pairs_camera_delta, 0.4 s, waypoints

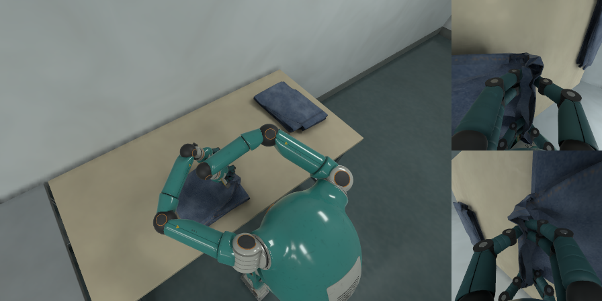R 23 120 1249, 47 15 87, -66 72 22, 1, tips 0 -14 144, 12 5 144, -12 4 146. L -48 36 1304, 48 13 87, 64 -72 -25, 1, tips 0 16 145, 12 -1 146, -12 -2 145. Base. Camera 1195, 3 -56 -83

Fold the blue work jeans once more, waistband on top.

R: position x=+3 y=-4 z=-2 rotation rx=-5.6 ry=-6.4 rz=+4.0 grip=-1 thumb thumb_x=+0 thumb_y=+26 thumb_z=-15 index index_x=+0 index_y=-16 index_z=-9 middle middle_x=+0 middle_y=-23 middle_z=-13 | L: position x=+2 y=-4 z=-2 rotation rx=-5.5 ry=-6.3 rz=+4.0 grip=-1 thumb thumb_x=+0 thumb_y=-29 thumb_z=-15 index index_x=+0 index_y=+23 index_z=-14 middle middle_x=+0 middle_y=+21 middle_z=-12 | base forward=+0 left=+0 turn_left=+0.0
